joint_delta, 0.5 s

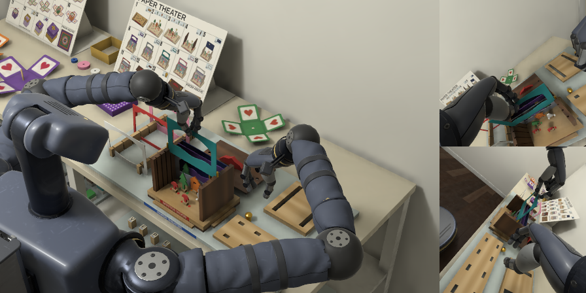R joints 96 51 -91 95 118 -65 -43, 528 -160 993, 0 0 -100, 13 99 0, 28, tips 15 25 125, 24 68 126, 6 68 125, -10 40 66, -22 39 59. L joints 89 32 -71 109 57 -90 63, 557 64 1059, 8 -1 -100, -98 15 -8, 0, tips 15 -41 124, 24 -53 125, 7 -53 125, -10 -43 56, -22 -42 51. Torso joints 645. Base. Camera -488 -757 2066, 64 45 -62, 57 -82 -1

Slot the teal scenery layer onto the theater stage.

R501500501500501499501500t500501500i500500500m500500500r500500500l500500500 L473512471517468529519500t501487495i499506497m499508496r500501500l500500500 T499 B500500500
